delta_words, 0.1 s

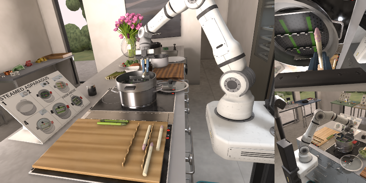R 17 295 1003, -9 90 -42, 97 -1 -23, 12. Base. Camera 1419, -4 39 92, 99 11 0

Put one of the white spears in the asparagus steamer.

R right 1 down 21 away 3 tipaway 0 close 3 B500500500
